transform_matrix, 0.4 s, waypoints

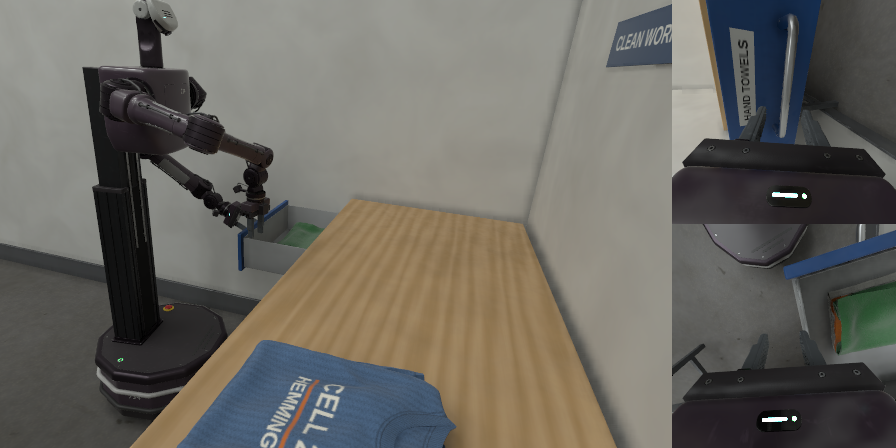R 418 -41 797, 0 0 -100, 34 94 -1, 44. L 307 262 692, 89 -13 -43, -43 6 -90, 50. Base. Camera 834 -1377 1372, -9 93 -36, 99 12 7
right matrix: -0.941 0.339 -0.003 0.418 0.339 0.941 -0.005 -0.041 0.002 -0.006 -1.000 0.797; gripper: 0.044
left matrix: -0.145 -0.427 0.892 0.307 -0.989 0.063 -0.131 0.262 0.000 -0.902 -0.432 0.692; gripper: 0.050
base: 0.000 0.000 0.000

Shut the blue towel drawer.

right matrix: -0.941 0.339 -0.003 0.418 0.339 0.941 -0.004 -0.041 0.001 -0.005 -1.000 0.797
left matrix: -0.146 -0.430 0.891 0.328 -0.989 0.062 -0.132 0.261 0.001 -0.901 -0.434 0.680; gripper: 0.042
